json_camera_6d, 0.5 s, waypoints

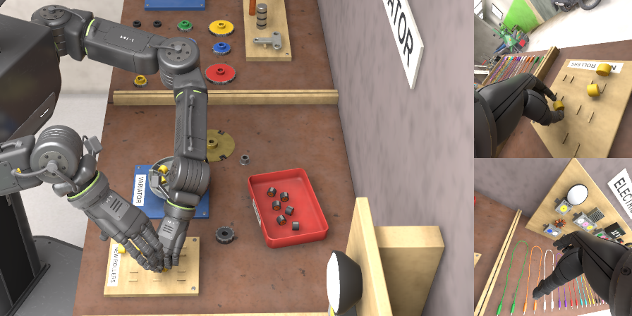R -168 139 1132, -2 71 70, 92 28 -27, 81, tips 13 -10 103, 18 89 104, 3 90 105, -11 90 102, -24 88 86. L -153 218 1491, -2 72 69, 45 -62 65, 13, tips 13 -21 104, 13 -57 106, 5 -37 62, -8 -34 56, -18 -33 50. Base. Camera 1235, 1 -71 -70
{"right": {"position": [-0.168, 0.139, 1.132], "rotation": [0.386, -0.641, 0.663, 0.922, 0.281, -0.266], "gripper": 0.081, "thumb": [0.013, -0.010, 0.103], "index": [0.018, 0.089, 0.104], "middle": [0.003, 0.090, 0.105], "ring": [-0.011, 0.090, 0.102], "little": [-0.024, 0.088, 0.086]}, "left": {"position": [-0.153, 0.218, 1.491], "rotation": [-0.893, -0.323, 0.313, 0.449, -0.615, 0.648], "gripper": 0.013, "thumb": [0.013, -0.021, 0.104], "index": [0.013, -0.057, 0.106], "middle": [0.005, -0.037, 0.062], "ring": [-0.008, -0.034, 0.056], "little": [-0.018, -0.033, 0.050]}, "base": [0.000, 0.000, 0.000]}

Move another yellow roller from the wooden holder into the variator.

{"right": {"position": [-0.168, 0.139, 1.132], "rotation": [0.386, -0.641, 0.663, 0.922, 0.280, -0.266], "gripper": 0.081, "thumb": [0.013, -0.010, 0.103], "index": [0.018, 0.089, 0.104], "middle": [0.003, 0.090, 0.105], "ring": [-0.011, 0.090, 0.102], "little": [-0.024, 0.088, 0.086]}, "left": {"position": [-0.154, 0.220, 1.492], "rotation": [-0.893, -0.322, 0.314, 0.450, -0.615, 0.647], "gripper": 0.004, "thumb": [0.013, -0.026, 0.104], "index": [0.014, -0.049, 0.106], "middle": [0.005, -0.037, 0.062], "ring": [-0.008, -0.034, 0.056], "little": [-0.018, -0.033, 0.050]}, "base": [0.000, 0.000, 0.000]}
